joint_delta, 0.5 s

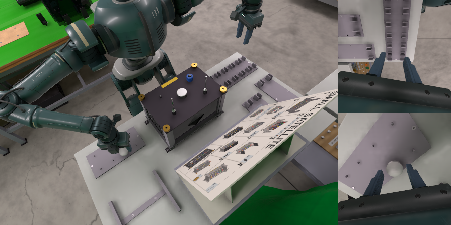R joints 87 77 -106 125 -101 75 79, 342 -323 44, 0 0 -100, 51 86 0, 54. L joints 109 84 -87 125 -76 106 -60, 320 351 237, 0 0 -100, -97 23 0, 42. Torso joints 366. Base. Camera 731 -255 763, -49 23 -84, 57 81 -11

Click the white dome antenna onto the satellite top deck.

R478491491490480476504500
